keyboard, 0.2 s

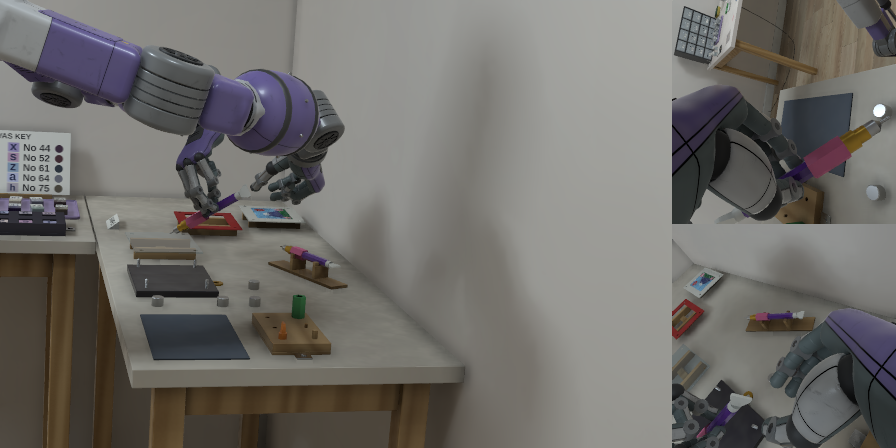R -86 311 1781, -69 58 43, 67 29 68, 26, tips 14 26 125, 24 67 126, 6 67 125, -10 40 66. L -179 359 1850, 46 87 -20, 44 -3 90, 7, tips 17 -36 123, 26 -58 126, 7 -57 125, -10 -42 56. Base. Camera 528, 2 20 98, 100 -8 0

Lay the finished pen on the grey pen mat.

R> d22 r1 s45 k4 l6 L> s2 q1 x7
